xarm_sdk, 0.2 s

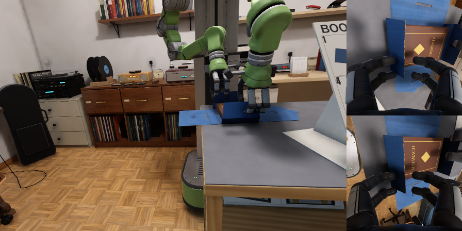R 408 17 51, 43 8 -90, 89 14 44, 31, tips 18 -24 131, 18 23 131, -18 23 131, -18 -24 131. L 529 103 50, -35 -5 -94, -92 -16 35, 32, tips 18 24 130, 18 -25 131, -18 -24 131, -18 23 130. Base. Camera 1113 0 229, -92 -23 -33, -22 97 -7
right.set_servo_cartesian([408.2, 16.6, 51.2, 154.0, -0.6, 99.3])
right.set_gripper_position(209)
right.move_thumb(18.4, -24.1, 130.9)
right.move_index(18.4, 22.9, 130.5)
right.move_middle(-18.4, 23.0, 130.7)
right.move_ring(-18.4, -23.7, 131.0)
left.set_servo_cartesian([528.8, 103.4, 49.9, 159.6, 0.4, -80.5])
left.set_gripper_position(217)
left.move_thumb(18.4, 23.6, 130.4)
left.move_index(18.4, -24.6, 131.1)
left.move_middle(-18.4, -23.8, 130.6)
left.move_ring(-18.4, 23.3, 130.3)
base.move(0.0, 0.0, 0.0)

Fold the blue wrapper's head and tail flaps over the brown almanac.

right.set_servo_cartesian([426.7, 19.4, 55.8, 152.5, -0.2, 99.3])
right.set_gripper_position(206)
right.move_thumb(18.4, -23.2, 130.6)
right.move_index(18.4, 23.2, 130.6)
right.move_middle(-18.4, 23.3, 130.8)
right.move_ring(-18.4, -22.6, 130.7)
left.set_servo_cartesian([509.8, 99.5, 53.2, 158.9, 0.3, -80.5])
left.set_gripper_position(207)
left.move_thumb(18.4, 23.8, 130.9)
left.move_index(18.4, -22.6, 130.1)
left.move_middle(-18.4, -23.3, 130.4)
left.move_ring(-18.4, 23.5, 130.4)
base.move(0.1, 0.1, 0.0)
